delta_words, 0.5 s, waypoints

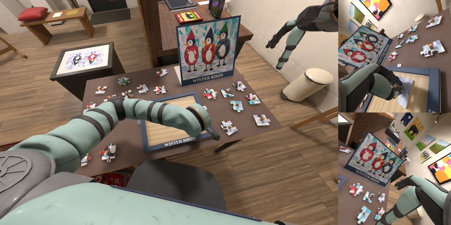R 299 214 310, 0 100 0, 18 0 98, 81, tips 13 -10 103, 18 89 104, 3 90 105. L 102 455 218, 0 100 -1, -38 -1 -92, 3, tips 13 -30 104, 21 -44 105, 5 -47 105. Camera 529, -4 87 50, 100 4 0

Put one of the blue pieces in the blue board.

R left 1 L right 29 down 25 near 13 ccw 7 close 3t501491497i498505498m500506497
